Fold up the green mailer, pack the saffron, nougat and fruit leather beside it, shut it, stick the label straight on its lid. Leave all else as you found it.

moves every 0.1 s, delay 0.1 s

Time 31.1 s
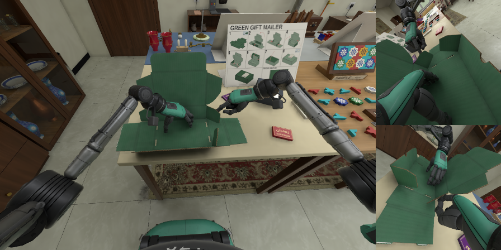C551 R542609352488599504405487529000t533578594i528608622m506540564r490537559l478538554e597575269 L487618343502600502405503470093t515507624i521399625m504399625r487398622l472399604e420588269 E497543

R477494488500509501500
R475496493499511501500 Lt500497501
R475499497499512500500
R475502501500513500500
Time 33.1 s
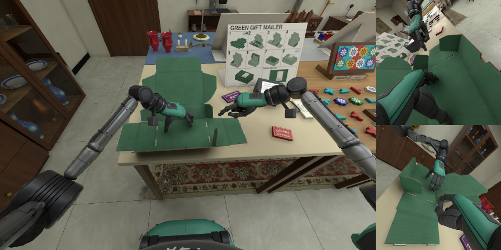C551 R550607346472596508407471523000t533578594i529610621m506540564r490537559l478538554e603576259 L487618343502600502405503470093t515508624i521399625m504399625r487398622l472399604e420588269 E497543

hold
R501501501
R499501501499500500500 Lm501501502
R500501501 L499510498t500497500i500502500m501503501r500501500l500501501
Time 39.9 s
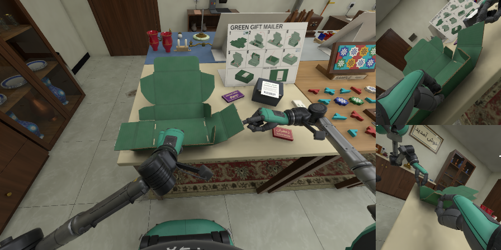C551 R556608333443582494419446523000t533578594i529609622m506540564r490537559l478538554e604579251 L488611315499595532485531406000t516460623i520447625m505449624r487453620l472450609e412599241 E497543

R462470498498500492500
R463480498498500493500i500502499 Lt501471485i499522490r501502500
R464488498498500493500i500503499
R463495499498500494500
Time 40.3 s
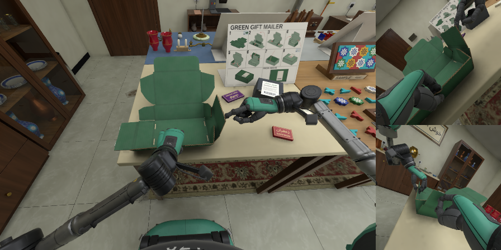C551 R538598332455589491413458524000t533578594i529610621m506540564r490537559l478538554e605577254 L488611315499595532485531406000t516460623i521447626m505449624r488453621l472450609e412599241 E497543

R462499499498500494500 L500503501
R469503499499501495500e494500510
R479505499500501496500
R486506499499500496500
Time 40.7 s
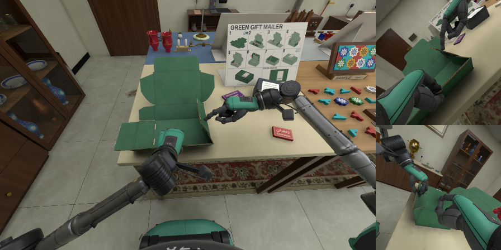C551 R527600332461592490410465526000t533578594i529610621m506540564r490537559l478538554e602578258 L488611316499595532485531406000t516460623i521447626m505449624r488453621l472450609e412599241 E497543

R489507499499500497500
R503501501499500498500
R521493502
R532487502i499498501
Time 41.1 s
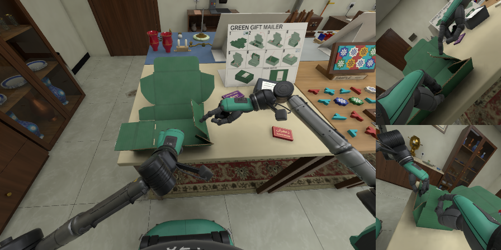C551 R531599332463592488409467526000t533578594i529612621m506540564r490537559l478538554e603577259 L489611315499595532485531406000t516460623i521447626m505449624r488453621l472450609e412599241 E497543

R535487502
R535493502500500499500
R536503502500500498500
R537509502499500497500
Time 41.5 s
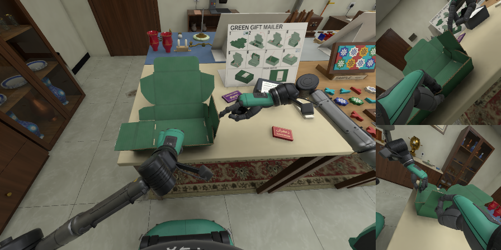C551 R547598332465593489409469526000t533578594i528610622m506540564r490537559l478538554e607573255 L488611315499595532485531406000t516460623i521447626m505449624r488453621l472450609e412599241 E497543

R536509503499500497500i501500500 Lt500474488i499519491m500503499
R527505502 L500503500500499500500t500489496i500508497m500501500r500501500
R516500500 L500502500502498499500t500501500i501500500m500499500r500499500
R510498499 L500502499503498499500i501499500l500499500
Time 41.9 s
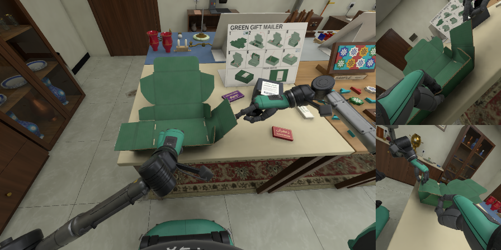C551 R557599332466593488408470526000t533578594i529610622m506540564r490537559l478538554e610571254 L488611315499594534487533407000t516462624i521446626m505449624r488453621l472450609e412599240 E497543

R509497500500501499500 L500501499503497499500
R509497500 L500500499503497499500m500499500r500499500l500499500
R509496499 L500499499503497499500t500500499i499498500m500498500r500498500l500497500
R509496499 L500499498503497500500t500507500i500489500m500492501r500492500l500488500
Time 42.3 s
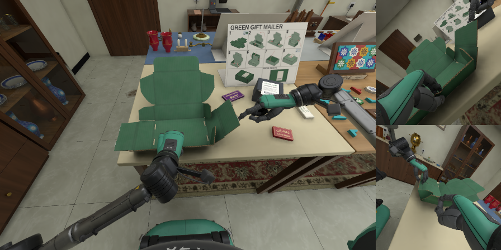C551 R561598332467594489408471527000t533578594i529610622m506540564r490537559l478538554e611569252 L488611315499592538491538408003t516463624i521444626m505446624r488450621l472447609e412599238 E497543

R508497499500501500500 L500499498503497500500t499505500i500492499m500496501r499486501l500490500
R508497499 L500494497499498500500t499507501i500494500m500493501r500490499l499490500
R509497499e504494498 L500487496493499500500t499502501i500499500r500493500l500495500
R509497500500501500500 L500483495489499500500t499507500i500495500m500491500r500492500l500492500
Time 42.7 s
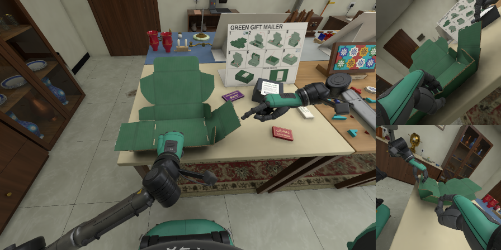C551 R565596332467594489409471528000t533578594i529610622m506540564r490537559l478538554e612567252 L489608313498594534493533406018t515470625i521436626m504438625r487438621l472435609e415600238 E497543

R509497500 L500483495488499501500t500501500i500500499m500498501r500497501l501498500e516503517
R504496499 L500482497487500501500t500505500i500496500m500494501r500494500l500495500e519502521
R499495499500501498500 L500480501487500501500t500506500i500493500m500493500r500493500l500493500
R493494500501501497500 L498485503490505501500
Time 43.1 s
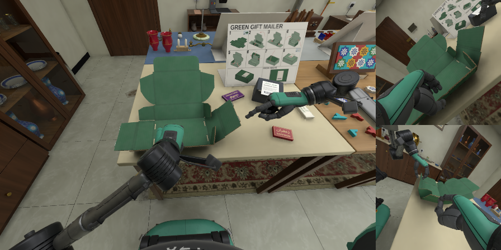C551 R566594331468594490409472530000t533578594i529610622m506540564r490537559l478538554e613566251 L489600312497599516493516401032t515476624i521430625m504430625r487429622l472427609e423601246 E497543

R489494500502500497500 L495492505494512500500
R486493499502500497500 L492496506496515499500
R486493499502501496500 L492497506497515499500
R487493500502501496500 L493497506498515500500
